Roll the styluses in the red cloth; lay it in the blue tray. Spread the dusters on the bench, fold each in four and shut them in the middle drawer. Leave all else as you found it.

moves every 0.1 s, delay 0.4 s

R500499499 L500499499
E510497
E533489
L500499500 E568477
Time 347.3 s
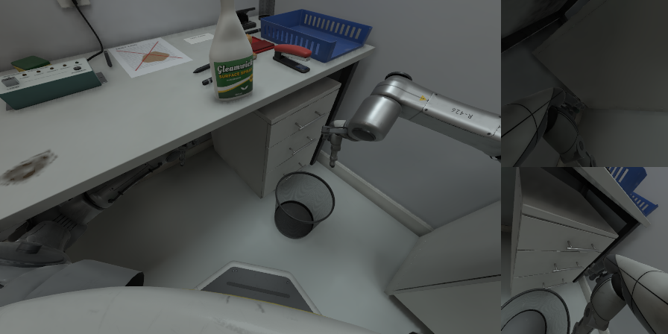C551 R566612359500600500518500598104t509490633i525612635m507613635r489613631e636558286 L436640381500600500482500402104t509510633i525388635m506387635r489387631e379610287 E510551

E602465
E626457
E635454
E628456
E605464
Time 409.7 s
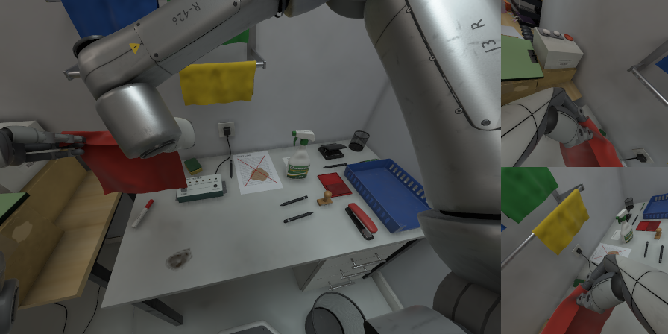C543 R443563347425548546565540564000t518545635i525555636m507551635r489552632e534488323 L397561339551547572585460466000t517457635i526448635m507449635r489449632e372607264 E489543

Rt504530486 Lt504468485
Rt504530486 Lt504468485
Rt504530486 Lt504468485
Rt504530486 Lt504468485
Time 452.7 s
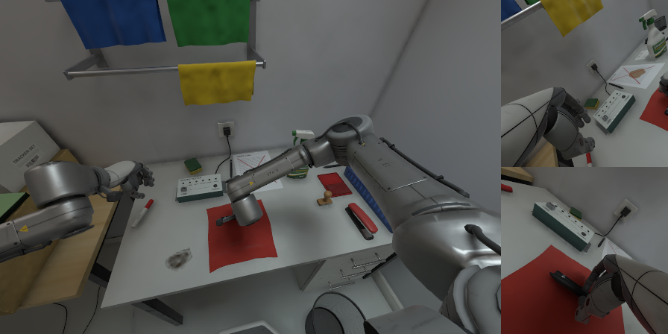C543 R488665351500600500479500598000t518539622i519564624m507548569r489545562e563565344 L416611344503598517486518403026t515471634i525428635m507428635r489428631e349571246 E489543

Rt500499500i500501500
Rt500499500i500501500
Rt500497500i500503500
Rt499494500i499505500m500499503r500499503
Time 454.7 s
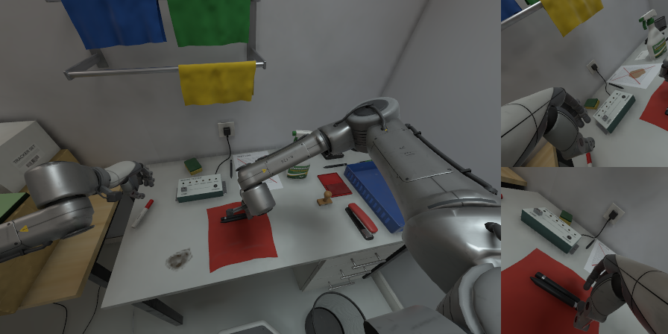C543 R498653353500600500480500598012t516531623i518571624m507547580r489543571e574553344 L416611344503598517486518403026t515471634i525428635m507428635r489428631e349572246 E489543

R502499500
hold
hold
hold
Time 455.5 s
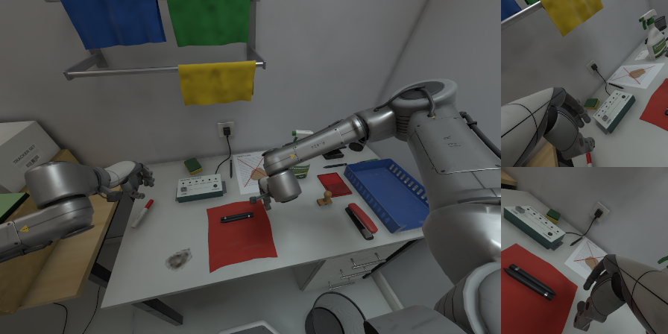C543 R513644356500600500480500598012t516531623i518571624m507547580r489543571e590543339 L416611344503598517486518403026t515471634i525428635m507428635r489428631e349572246 E489543

B541501501
B539501501
B530501501
B516500500
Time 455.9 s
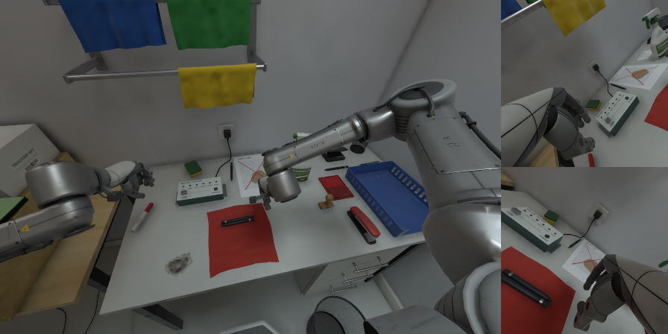C543 R513644358500600500480500598012t516531623i518571624m507547580r489543571e589544339 L415611345502598518486518403026t515471634i525428635m507428635r489428631e349572247 E489543

hold
hold
hold
hold
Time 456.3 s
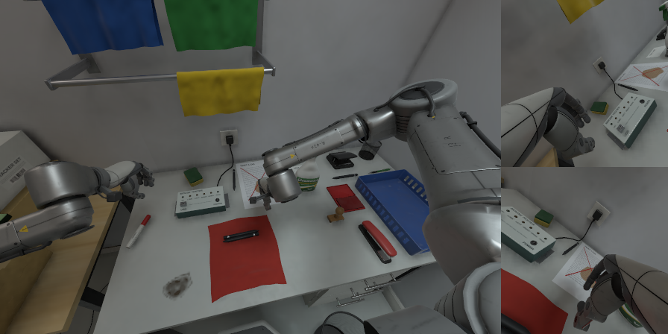C543 R513644355500600500480500598012t516531623i518571624m507547580r489543571e590543336 L416612343503598517486517403026t515471634i525428635m507428635r489428631e349571244 E489543

hold
hold
hold
R504481487
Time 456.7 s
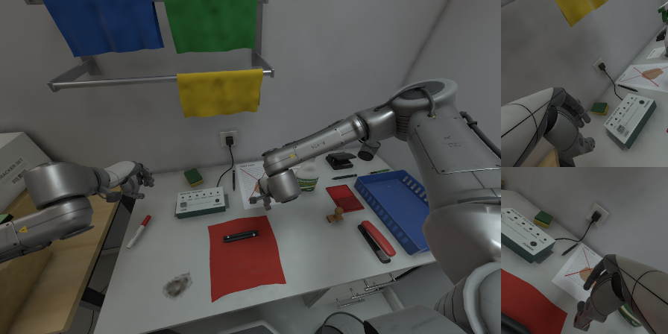C543 R513644357500600500480500598012t516531623i518571624m507547580r489543571e589543340 L416611344503598518486518403026t515471634i525428635m507428635r489428631e348572247 E489543

R507464477 L501499499
R509455472
R508458473
R506473482
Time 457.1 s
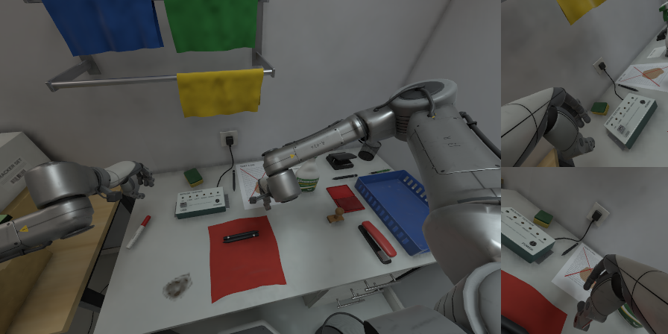C543 R513644356500600500480500598012t516531623i518571624m507547580r489543571e590543339 L416611344503598517486518403026t515471634i525428635m507428635r489428631e349572246 E489543

hold
hold
hold
hold
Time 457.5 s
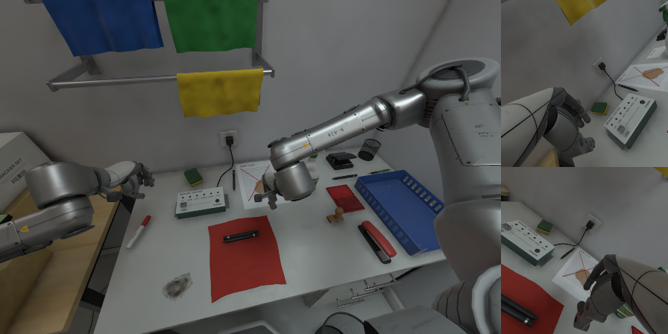C543 R516627346500600501480499598012t516531623i518571624m507547580r489543571e595533336 L416611344503598518486518403026t515471634i525428635m507428635r489428631e349572246 E489543

R500500497499501500500
R499502493496503502500
R498506487492505504500
R497509481487508507500e503507499
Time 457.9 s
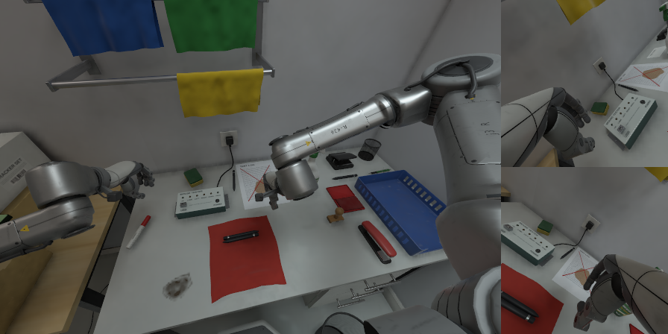C543 R516626345500600500480500598012t516531623i518571624m507547580r489543571e595531335 L416612344503598517486518403026t515471634i525428635m507428635r489428631e349572246 E489543

R494510475483512509500e503508500
R491510470479516511500e504511500
R487508465474520513500
R483506463470524514500
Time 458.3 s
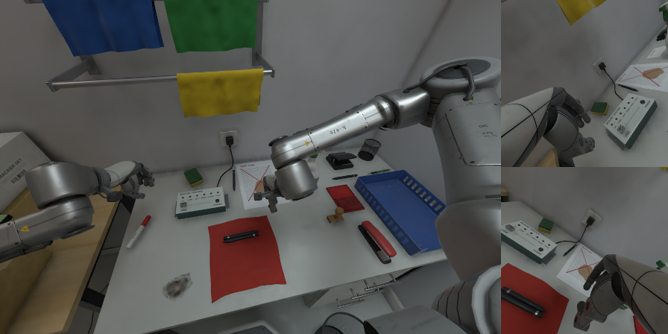C543 R515628342496600493485507599012t516531623i518571624m507547580r489543571e596533335 L416611344503598517486518403026t515471634i525428635m507428635r489428631e349572246 E489543

R479501463467528516500e509521497
R474494466464532517500
R469486471461537518500
R465480481458542517500e515529493
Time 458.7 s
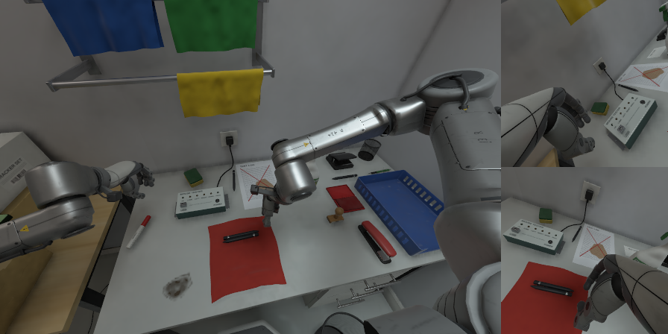C543 R510632328476591465505537593012t516531623i518571624m507547580r489543571e597537335 L416611344503598517486518403026t515471634i525428635m507428635r489428631e349572246 E489543

R464475494455546517500e513527492
R465471510452549516500e515529490
R469470526451552516500e517532487
R474469541449554516500e517531486
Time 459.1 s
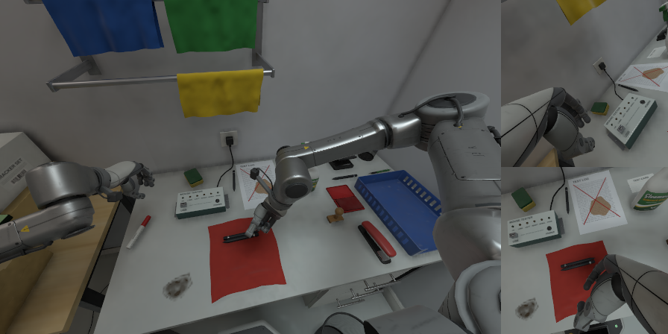C543 R497627314436557448528580554012t516531623i518571624m507547580r489543571e601547334 L416612344503598517486518403026t515471634i525428635m507428635r489428631e349572246 E489543

R481471554448555515500e514528487
R489473564447555515500e513526487
R497475568447555516500e511523488
R505480567448554515500
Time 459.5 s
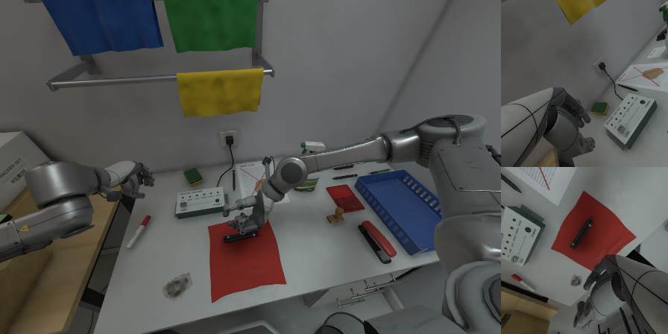C543 R481614322402515484519595473012t516531623i518571624m507547580r489543571e606557331 L416611344503598517486518403026t515471634i525428635m507428635r489428631e349572246 E489543

R512487562448552514500
R518494554449550513500
R522502542451547512500e503512495
R525511529453545509500e502511496
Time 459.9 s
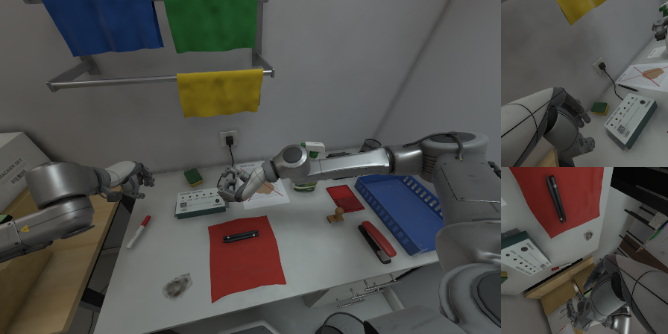C543 R477603350415510551460549423012t516531623i518571624m507547580r489543571e611564327 L416611344503598517486518403026t515471634i525428635m507428635r489428631e349572246 E489543

R526519517455541506500e499509498
R526523506458537503500e499505499
R525525497461534501500e499504500
R524525489465531499500e499504500
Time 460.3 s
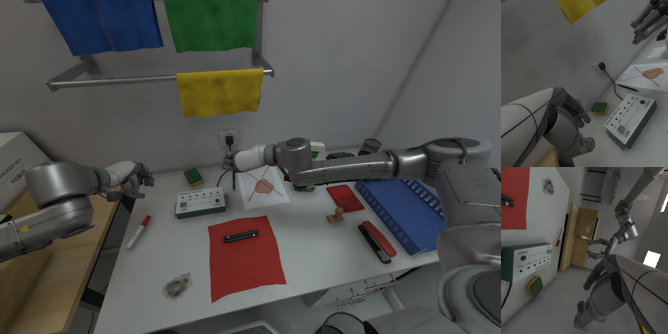C543 R486604372456549575411490455012t516531623i518571624m507547580r489543571e612567325 L416611344503598517486518403026t515471634i525428635m507428635r489428631e349571246 E489543

R522523484469526497500e498502501
R520520481474522496500
R517517481478518496500
R514512483483515496500
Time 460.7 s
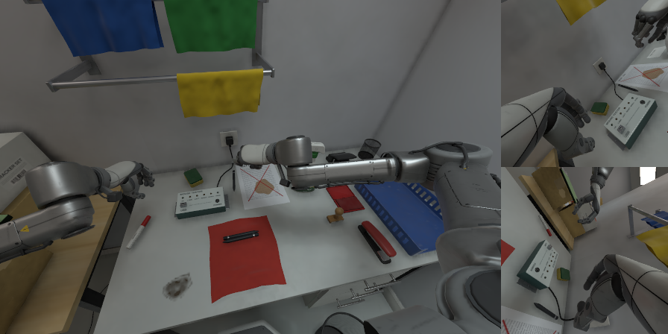C543 R497615373487586549404477514012t516531623i518571624m507547580r489543571e613569324 L416611344503598517486518403026t515471634i525428635m507428635r489428631e349572246 E489543

R511508486487511496500e497500502
R507505490492506497500
R503502495496503498500
hold
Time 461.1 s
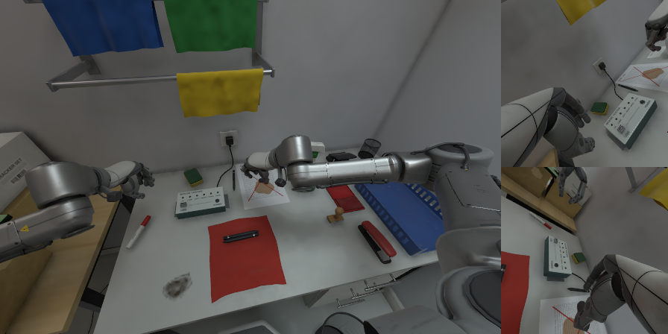C543 R505624365500598518412492548012t516531623i518571624m507547580r489543571e613570324 L416611344503598517486518403026t515471634i525428635m507428635r489428631e349572246 E489543

R501499499
hold
hold
R493507508501494500500t500501500i500499500
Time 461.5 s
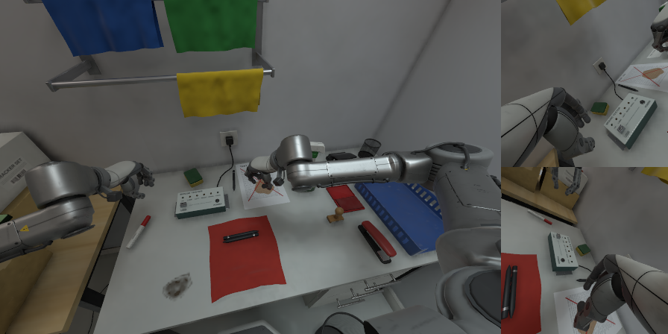C543 R508626362505600507417500555012t516531623i518571624m507547580r489543571e613570324 L416611344503598517486518403026t515471634i525428635m507428635r489428631e349572246 E489543

R485516517502489500500
R481521523502487500500
R482520523502487500500
R482519523502487500500
R482519522503486500500
